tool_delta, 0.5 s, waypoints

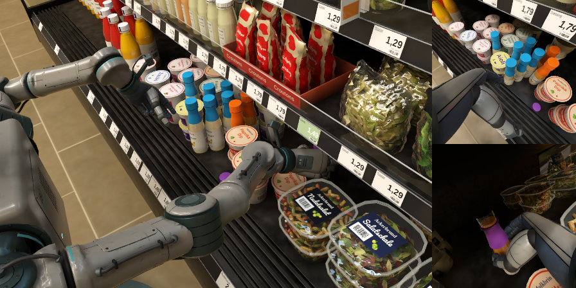R 179 771 843, 38 53 76, 90 0 -44, 41, tips 16 17 122, 21 72 123, 4 74 123, -12 71 120, -28 72 107. L -224 660 925, 49 80 -34, 5 -42 -91, 93, tips 15 10 122, 24 -103 119, 6 -105 123, -9 -32 78, -18 -32 71. Camera 1151, -9 64 76, 99 14 0

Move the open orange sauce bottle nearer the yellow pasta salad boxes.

R506500496500500500484t503532489i500479495m500487497r501494498l500497501 L500500500t500500500i500500500m500500500r500501499l500500501
